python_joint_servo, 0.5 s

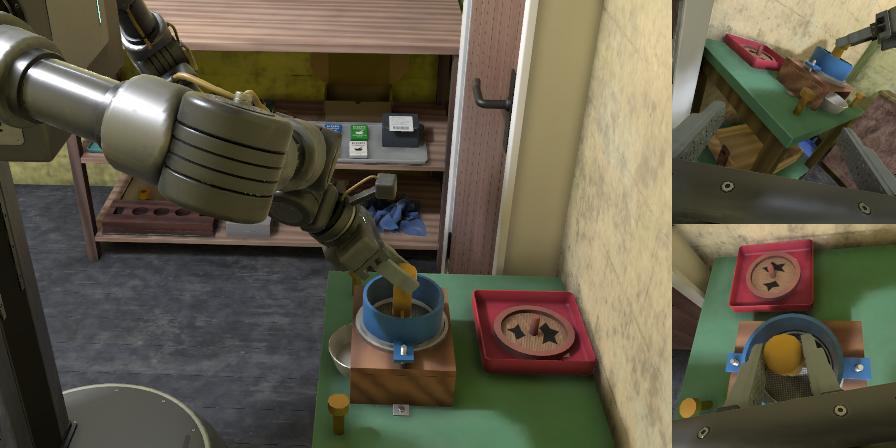R joints 87 33 -115 115 -39 -52 -39, 580 -163 151, 68 16 -72, 23 -97 0, 34. L joints 2 43 -52 102 8 12 -138, 444 145 61, 67 -74 -9, -71 -67 22, 110. Torso joints 705. Camera 525 -1077 793, -3 85 -52, 100 4 0
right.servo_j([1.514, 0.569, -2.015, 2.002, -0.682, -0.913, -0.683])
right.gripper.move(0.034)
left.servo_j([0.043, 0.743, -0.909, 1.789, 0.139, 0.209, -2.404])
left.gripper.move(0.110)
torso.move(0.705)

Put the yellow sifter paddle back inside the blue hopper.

right.servo_j([1.472, 0.572, -2.028, 1.973, -0.603, -0.926, -0.758])
right.gripper.move(0.028)
